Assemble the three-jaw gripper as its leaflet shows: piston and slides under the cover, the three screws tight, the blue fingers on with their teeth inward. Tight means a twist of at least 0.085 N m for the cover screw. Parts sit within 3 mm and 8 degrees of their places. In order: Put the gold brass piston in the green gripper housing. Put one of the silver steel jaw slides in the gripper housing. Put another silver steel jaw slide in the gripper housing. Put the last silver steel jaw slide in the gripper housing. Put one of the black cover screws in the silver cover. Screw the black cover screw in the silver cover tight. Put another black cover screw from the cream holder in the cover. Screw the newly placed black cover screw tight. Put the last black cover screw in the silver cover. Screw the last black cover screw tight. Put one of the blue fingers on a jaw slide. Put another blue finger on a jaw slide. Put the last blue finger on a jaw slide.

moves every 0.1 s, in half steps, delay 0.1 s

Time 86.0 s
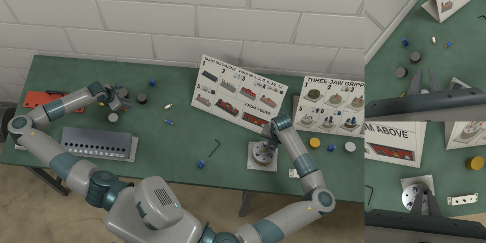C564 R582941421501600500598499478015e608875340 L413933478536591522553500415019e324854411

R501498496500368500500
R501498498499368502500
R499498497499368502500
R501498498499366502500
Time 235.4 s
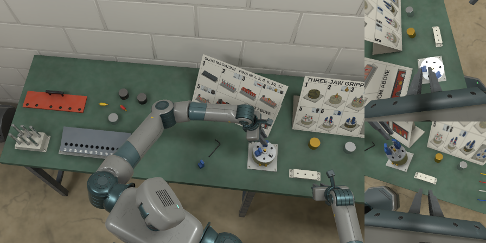C564 R622919369498591542600500504020e617850255 L572925425541591494487500401020e461878437

L443486480502518507500
L413482469503526510500
L394480462502532511500
L383478458504536514500
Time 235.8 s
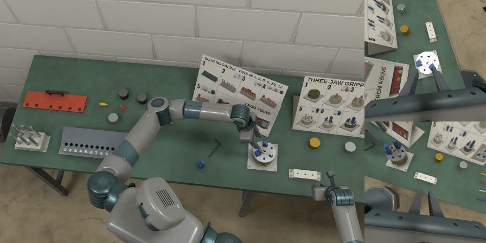C564 R622919369498590542600500504020e617850255 L560923420536593491473501404046e453877441

L378478456504540514500
L376480456504540514500
L373482457505540515500
L373484457505540515500
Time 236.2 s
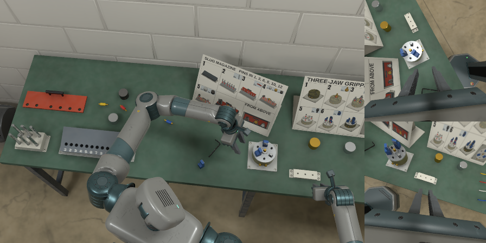C564 R622919369498590542600500504020e617850255 L539919413526596487451501413046e442874447

L373490457507540515500
L374502460507540515500
L378516461508540513500
L393536466509536512500
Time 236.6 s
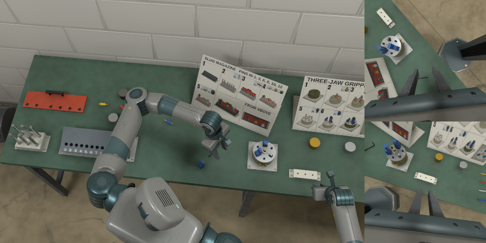C564 R622919369498590543600500504020e617850255 L517919406515598487432501427046e432872450

L415552472507532511500
L445558482506526508500
L469552491504520508500
L487532495503512503500
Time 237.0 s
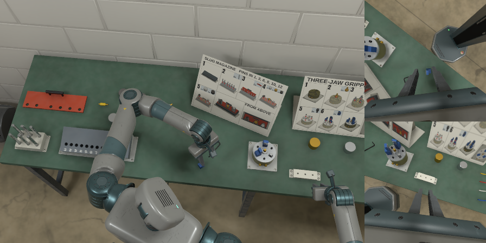C564 R622919369498591542600500504020e617850255 L506929402508599490420500440046e427876450

L494514498501506503500
L496502499
hold
hold
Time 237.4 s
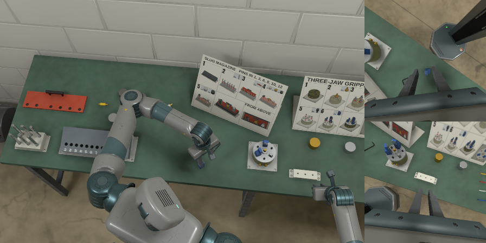C564 R622919369498591542600500504020e617850255 L505931402507599490419500442046e427877449

hold
L490534509501502498500
L483572517501504498500
L477594524
L479590522500504500500
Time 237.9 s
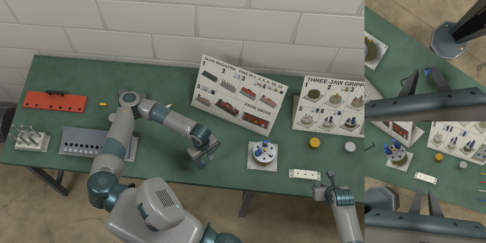C564 R622919369498591542600500504020e617850255 L503941405507599490418500443046e422882448

L483574517
L489556513
L491532507
hold
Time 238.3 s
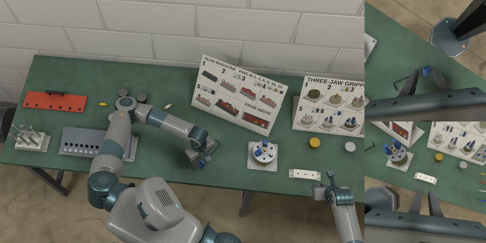C564 R622919369498591542600500504020e617850255 L501952407506599490417500444046e418888446

hold
L498498499
hold
L498498499501500498460
L498498499501500498460
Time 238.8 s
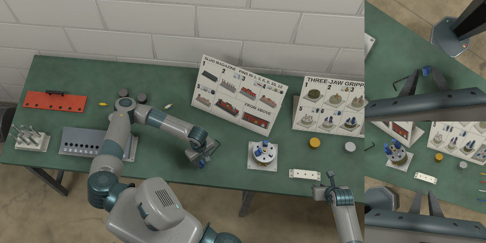C564 R622919369498591542600500504020e617850255 L501952408507599490417500444044e418888446

L496498499500500500471
hold
L498498499
hold
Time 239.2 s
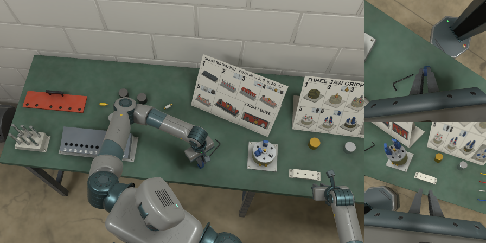C564 R622919369498591542600500504020e617850255 L501952407507599490417500444012e418888446

hold
hold
L496468499
L498436499501498498500
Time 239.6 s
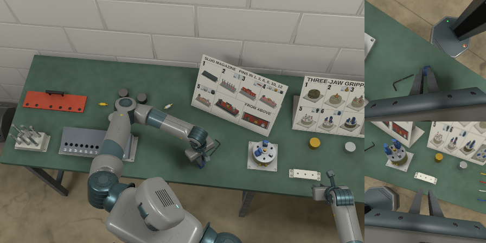C564 R622919369498591542600500504020e617850255 L501951407507599490417500444012e418888447

L506402500501488498500
L515388499500474500500
L534380501499464502500
L551380501499458502500
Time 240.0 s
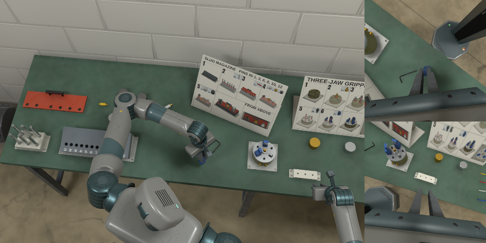C564 R622919369498591542600500504020e617850255 L504933408509599491425501434012e422878450

L566386504500456500500
L575392503500454500500
L582396504501454498500
L585400505501454498500e583410493
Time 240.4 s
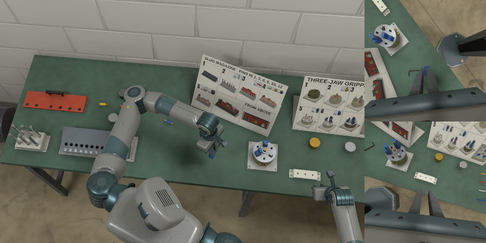C564 R622919369498591542600500504020e617850255 L517913409510599493446500416012e437867450

L589402506501454498500e582402489
L591404507501454498500
L592406505501454498500
Re501504503 L592406505501456498500e582412467
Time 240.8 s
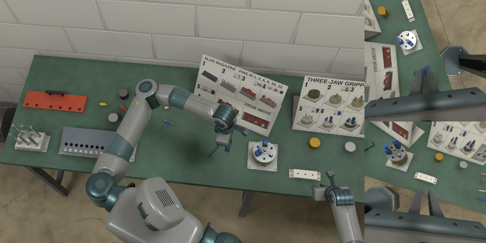C564 R622919369498591542600500504020e617850255 L534896410512599496472500404012e452851447

L592406505501456498500e577396462
Re502502505 L591406507501454498500
L594408506501454498500
L597412507501454498500
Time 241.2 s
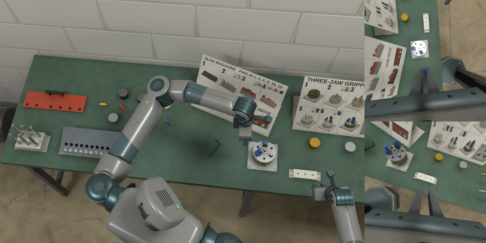C564 R622919369498591542600500504020e617850255 L551880411512599499501499400012e465833439

L604426507503454499500
L608446507503454497500
L602498506503454497500
L587550507503454497500
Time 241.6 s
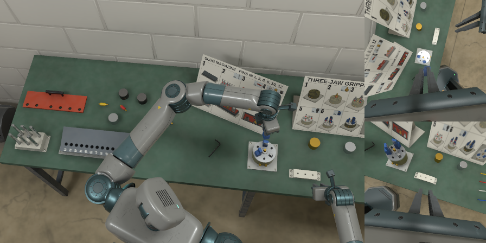C564 R622919369498591542600500504020e617850255 L571870412511599503529500404012e481825426

L557596507501454498500
L530618506501456496500
L509630505501456498500
L499632502501456498500
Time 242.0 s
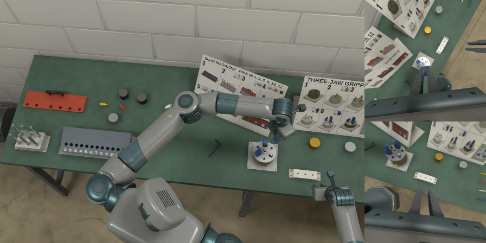C564 R622919369498591542600500504020e617850255 L579889413511599507555500416012e488834422

L496632499500454500500
L497630497501456498500
L497620497501462498500
L496608499500472500500
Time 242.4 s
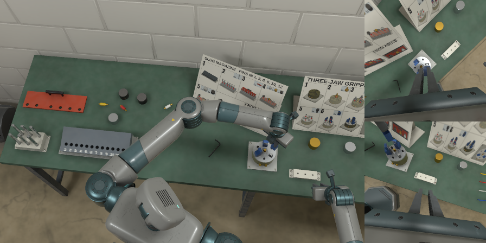C564 R622919369498591542600500504020e617850255 L579913413509599509575500434012e489848422

L496582501500484500500
L496556501
L496530501
L496516501
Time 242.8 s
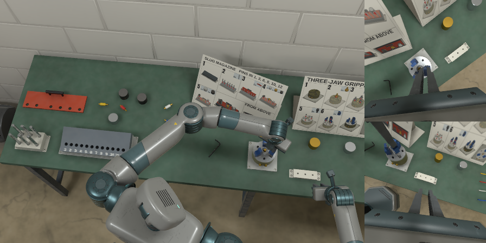C564 R622919369498591542600500504020e617850255 L579925413508599510580500440012e489855421

L496508499
hold
hold
hold
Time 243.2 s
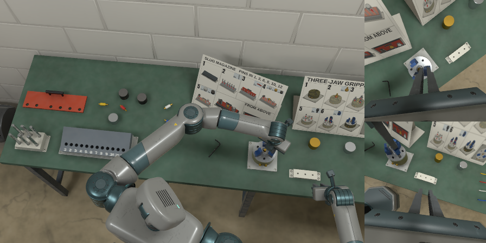C564 R622919369498591542600500504020e617850255 L579927414508599510580500439012e489856421

hold
hold
hold
L496496501
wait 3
L496498499
L498502499
L500506500
L498508499
L498510499
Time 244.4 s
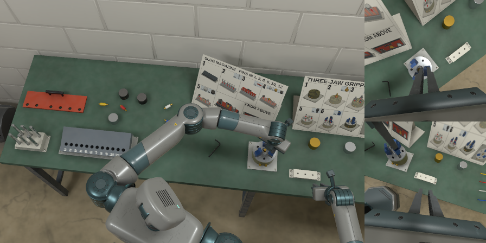C564 R622919369498591542600500504020e617850255 L579927414508599510580500439012e489856420

L496510499
L496510499
L496510499
L496512499
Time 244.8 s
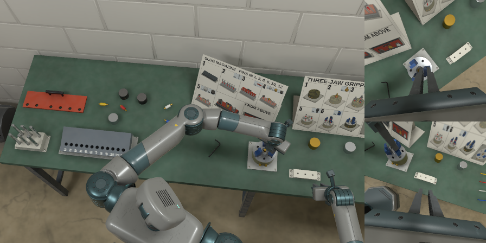C564 R622919369498591542600500504020e617850255 L579930414508599510580500439012e489857420

L496512499
L496514501
L496512499
L496512499
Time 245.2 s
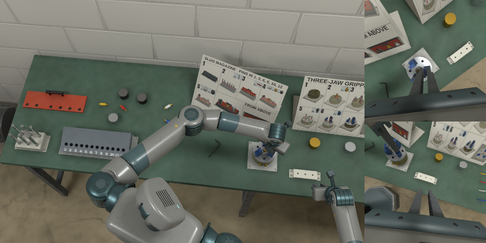C564 R622919369498591542600500504020e617850255 L579932414508599510580500439012e489859420

L496510499
hold
hold
L497500501
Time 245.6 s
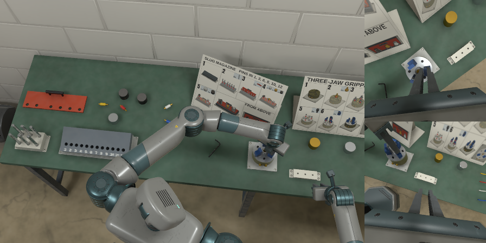C564 R622919369498591542600500504020e617850255 L579934414508599510580500439012e489860420

hold
hold
L496500501500500500514
L496500501500500500508
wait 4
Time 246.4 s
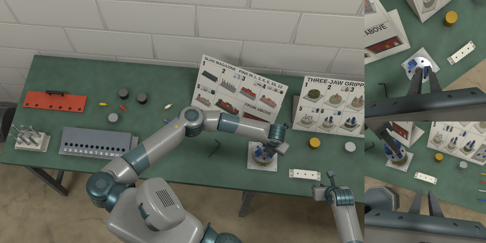C564 R622919369498591542600500504020e617850255 L579934414508599510580500439020e489860420

L497494497
L496474494
L494450494
L492422493e501466504
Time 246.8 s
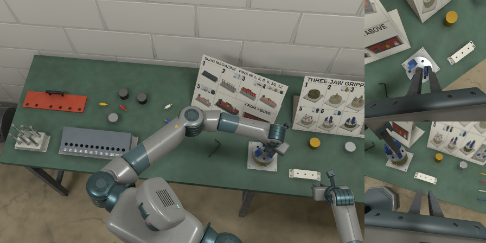C564 R622919369498591542600500504020e617850255 L579932414508599510580500439020e489858420

L489402490
L488384487
L486376485
L486378485
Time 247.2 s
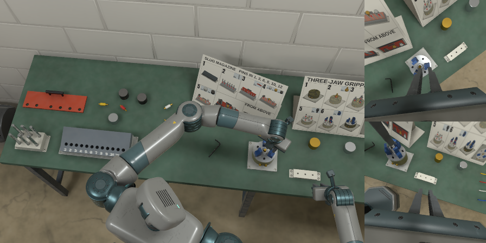C564 R622919369498591542600500504020e617850255 L578915412508599510580500439020e488848422

L488388487
L492424493
hold
L496490499
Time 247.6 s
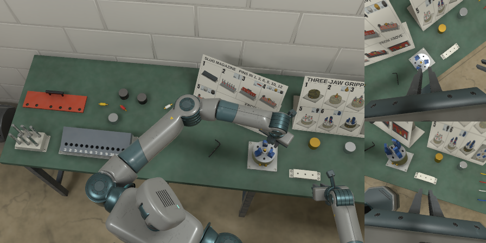C564 R622919369498590543600500504020e617850255 L576897410508599510580500439020e488839422

hold
hold
hold
hold
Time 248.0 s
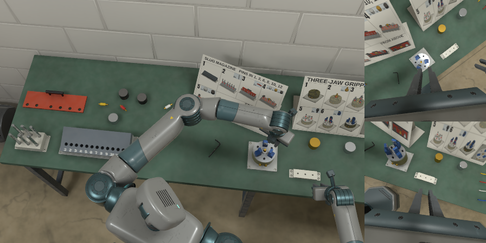C564 R622919369498591542600500504020e617850255 L576897410508599510580500439020e488839422

hold
hold
hold
hold
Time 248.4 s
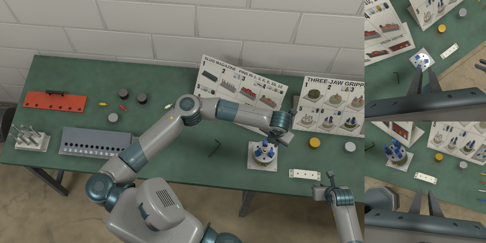C564 R622919369498591542600500504020e617850255 L576897410508599510580500439020e488839422

hold
hold
hold
hold
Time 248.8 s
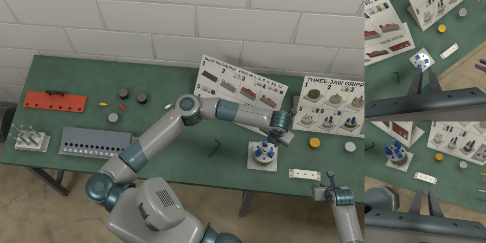C564 R622919369498591542600500504020e617850255 L576897410508599510580500439020e488839422

done
